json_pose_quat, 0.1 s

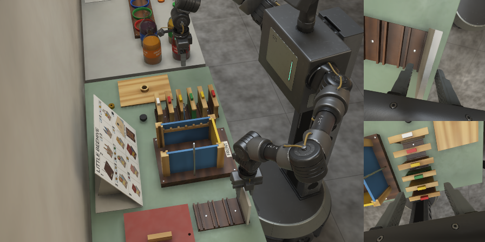R 449 -282 1090, 0 0 -100, -18 -98 0, 70. L 426 334 887, 0 0 -100, -99 17 0, 39. Base. Camera 958 1213 2382, -21 -65 -73, -94 35 -3
{"right": {"position": [0.449, -0.282, 1.090], "rotation": [0.001, 0.996, -0.089, 0.002], "gripper": 0.070}, "left": {"position": [0.426, 0.334, 0.887], "rotation": [0.000, 0.644, -0.765, 0.000], "gripper": 0.039}, "base": [0.000, 0.000, 0.000]}

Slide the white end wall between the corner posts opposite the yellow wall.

{"right": {"position": [0.449, -0.282, 1.089]}, "left": {"gripper": 0.000}}
